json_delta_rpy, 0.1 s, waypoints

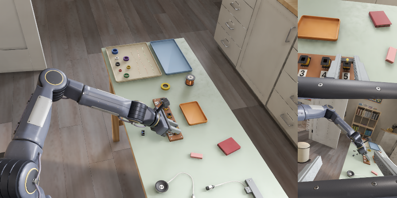R 456 -50 263, -13 99 -7, 92 14 35, 110. L 644 424 47, 77 0 -63, 0 -100 0, 24. Camera 263 -316 1013, 23 68 -70, 96 -28 5

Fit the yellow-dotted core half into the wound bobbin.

{"right": {"position": {"x": -0.3, "y": -0.5, "z": 0.3}, "rotation": {"roll": 0.0, "pitch": -0.1, "yaw": 0.0}}, "left": {"position": {"x": 0.0, "y": 43.6, "z": 19.7}, "rotation": {"roll": 0.1, "pitch": -0.1, "yaw": 0.1}, "grip": 0.13}}
